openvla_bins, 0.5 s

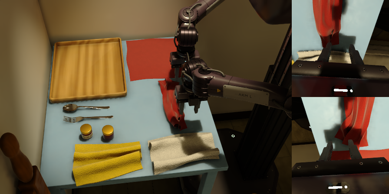R 153 -86 1356, 0 66 75, -99 9 -7, 40. L 161 49 1230, 0 66 75, 99 -9 8, 45. Base. Camera 1039, 0 -66 -75

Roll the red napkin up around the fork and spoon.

120 151 154 128 128 128 92 121 157 151 129 129 127 74 128 128 128
